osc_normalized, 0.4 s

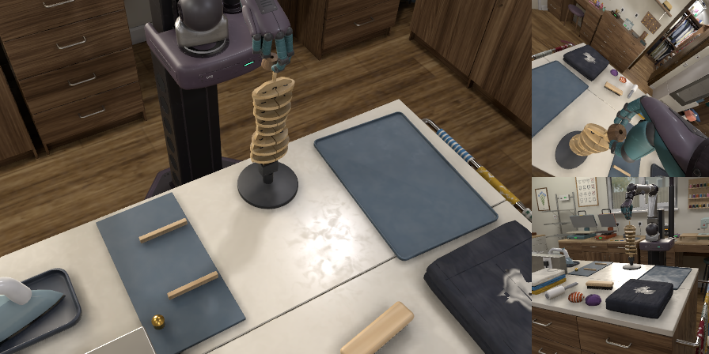R 489 -44 1269, -1 0 -100, 100 -1 -1, 29, tips 15 22 124, 24 65 125, 7 68 126, -10 42 58, -21 41 53. Base. Camera 1250 -525 1950, -56 35 -75, 51 86 1

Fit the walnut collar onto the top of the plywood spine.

[0.002, 0.015, -0.012, 0.001, -0.004, 0.001, 0.70, 0.000, 0.000, 0.000, 0.000, 0.000, 0.000, 0.000, 0.000, 0.000, 0.000, 0.000, 0.000, 0.000, 0.000, 0.000, 0.000, 0.000, 0.000]
